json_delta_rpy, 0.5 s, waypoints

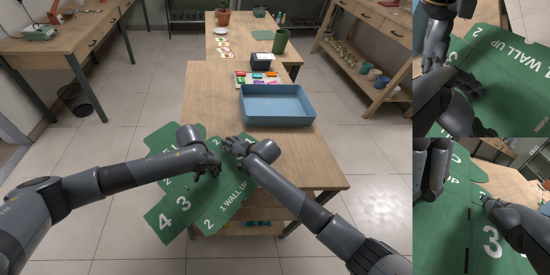R 593 -128 766, 6 3 -100, 91 40 7, 28, tips 58 103 74, 33 143 97, 6 153 101, -22 144 97. L 490 3 810, -16 25 -95, -50 81 30, 60, tips 16 -8 123, 27 -84 124, 6 -85 124, -16 -85 121. Base. Head 0 49. Camera 128 0 1438, 66 0 -75, 0 -100 0

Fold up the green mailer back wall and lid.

{"right": {"position": {"x": -10.3, "y": -2.1, "z": -6.1}, "rotation": {"roll": 0.0, "pitch": 0.4, "yaw": 1.0}, "thumb": {"thumb_x": 0.2, "thumb_y": 0.5, "thumb_z": 0.2}, "index": {"index_x": 0.4, "index_y": 0.2, "index_z": -0.3}, "ring": {"ring_x": -0.1, "ring_y": 0.2, "ring_z": -0.3}}, "left": {"position": {"x": -0.1, "y": 0.3, "z": -2.3}, "rotation": {"roll": 0.1, "pitch": 0.1, "yaw": 0.0}, "grip": 0.63, "thumb": {"thumb_x": 0.1, "thumb_y": 0.4, "thumb_z": 0.0}, "index": {"index_x": 0.0, "index_y": -1.1, "index_z": 1.0}, "middle": {"middle_x": 0.0, "middle_y": -0.2, "middle_z": 0.0}, "ring": {"ring_x": 0.3, "ring_y": -0.2, "ring_z": 0.0}}, "base": {"forward": 0.2, "left": 0.0, "turn_left": 0.0}}
